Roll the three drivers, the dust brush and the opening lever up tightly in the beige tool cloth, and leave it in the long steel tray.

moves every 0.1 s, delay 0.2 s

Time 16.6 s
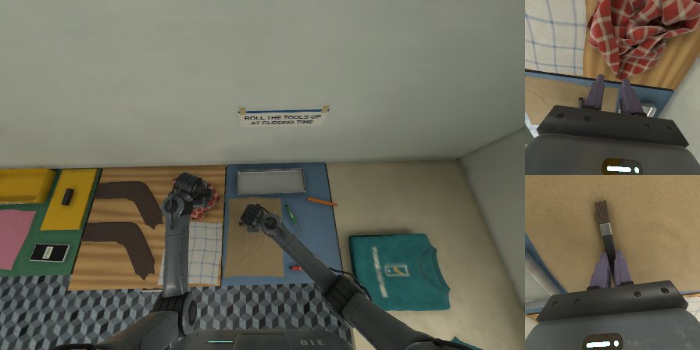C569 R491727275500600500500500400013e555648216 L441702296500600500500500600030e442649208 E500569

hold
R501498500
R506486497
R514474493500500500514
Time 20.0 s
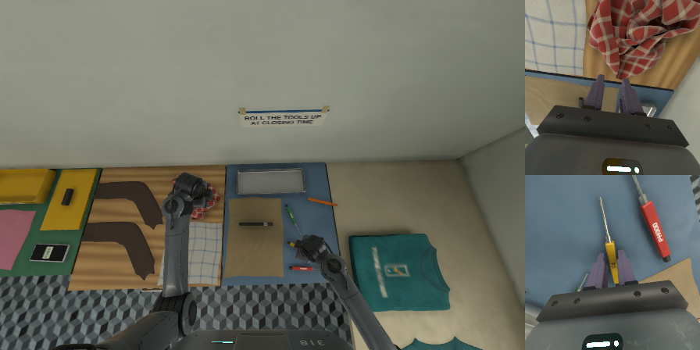C569 R542727248500600500456500410014e581642173 L441702296500600500500500600030e442649208 E500569

hold
R493486503
R485472506500498500500
R471470510500493500500
R459476515500489500500
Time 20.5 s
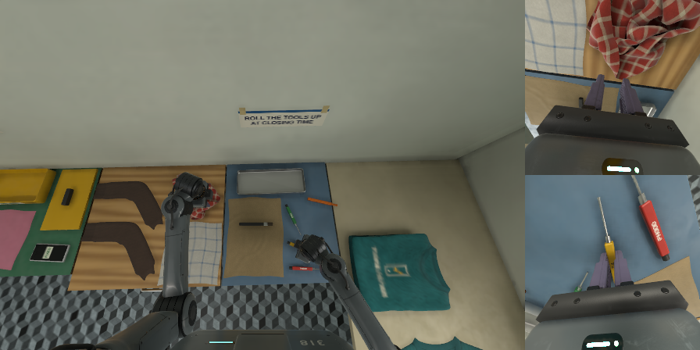C569 R541725249500600500456500410013e580642173 L441702296500600500500500600030e442649208 E500569

R453483518500487500500
R450490518500487500500
R449496518500487500500
R449501518500487500500
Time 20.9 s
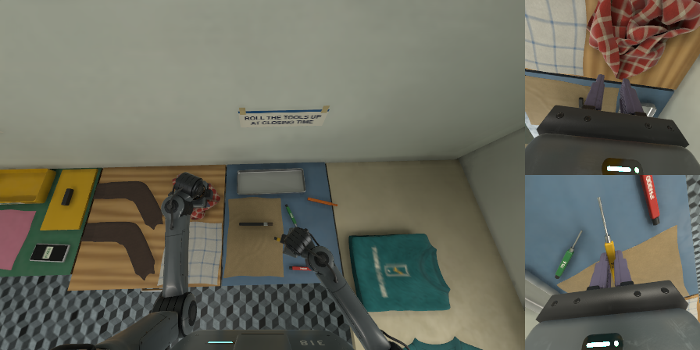C569 R525714255500600500470500405013e576646182 L441702296500600500500500600030e442649208 E500569

R450508518500487501500
R453514517500488501500
R462520513500491501500
R472523510500493501500
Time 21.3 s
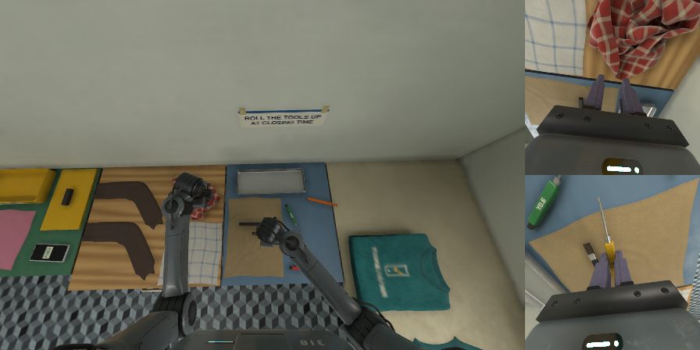C569 R503714263501600500490500401013e565650200 L441702296500600500500500600030e442649208 E500569

R484522505
R493518502
R499511500500500500500
hold
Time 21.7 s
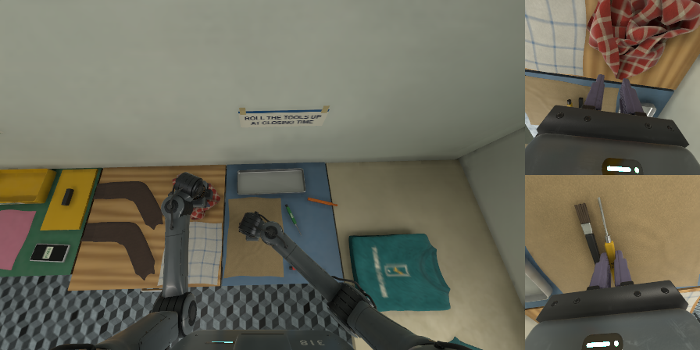C569 R490724268500600500501500400013e557649212 L441702296500600500500500600030e442649208 E500569

hold
R500500500
R500500500500500500514
R500500500500500500505
hold
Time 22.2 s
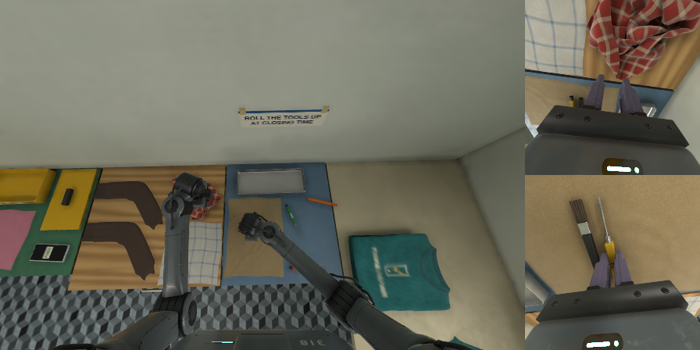C569 R489727268500600500501500400013e557649213 L441702296500600500500500600030e442649208 E500569

hold
hold
hold
R501498501
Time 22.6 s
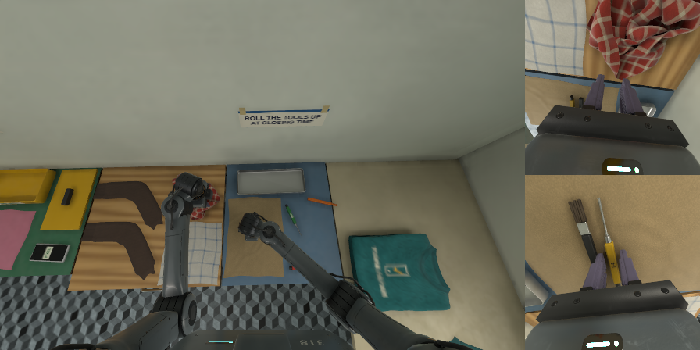C569 R489727268500600500501500400023e557649213 L441702296500600500500500600030e442649208 E500569

R507488503
R515478506500500500514
R527476511500501500500
R538480515500502500500
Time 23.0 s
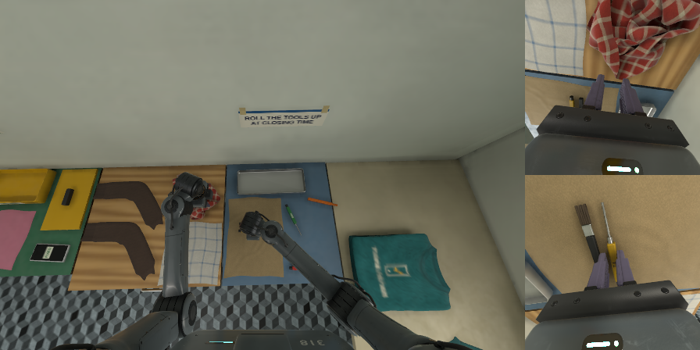C569 R491723269500600500501500400018e558649212 L441702296500600500500500600030e443649208 E500569

R544485518500503500500
R545488518500504500500
R545491518500504499500
R546494519500504499500
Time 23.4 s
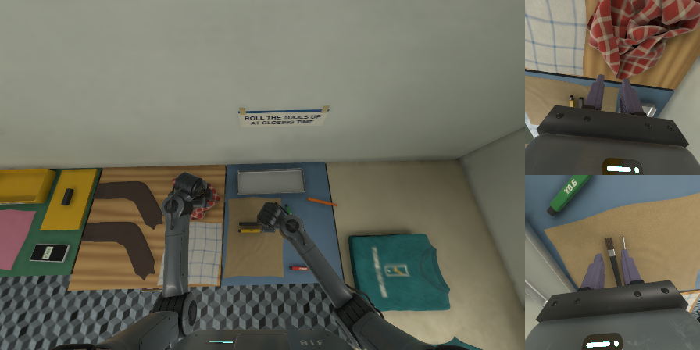C569 R508715275499600500497500400032e561650205 L441702296500600500500500600030e443649208 E500569

R547495519500504500500
R546496519500504500500
R545497519500504499500
R546498520500505499500
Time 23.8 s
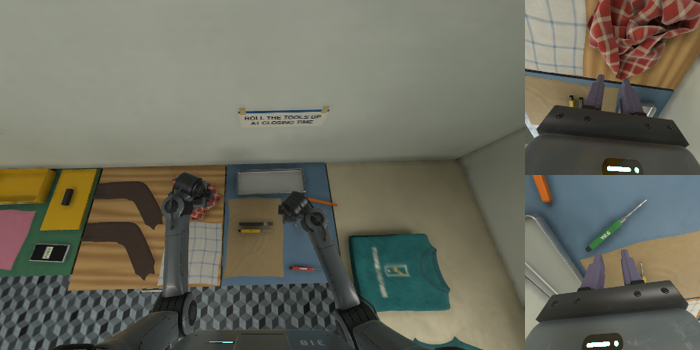C569 R529712284499600500491500400032e561650201 L441702296500600500500500600030e442649208 E500569

R547499519500505500500
R546500518500504500500
R546501519500504499500
R545503519500504499500
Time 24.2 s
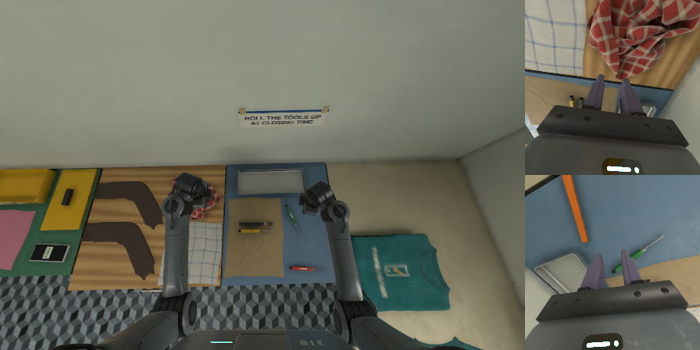C569 R550711292499600500484500401032e560650204 L441702296500600500500500600030e442649208 E500569

R537504515500503500500
R527505511500503500500
R516504506
R508502503
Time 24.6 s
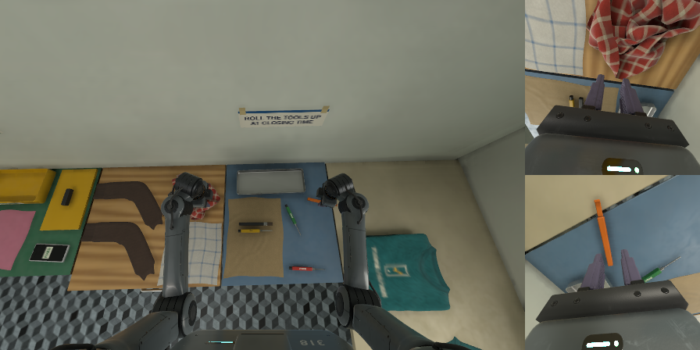C569 R567713299499600499479499402032e562649212 L441702296500600500500500600030e442649208 E500569

R503501501
hold
hold
R501516501501501500500
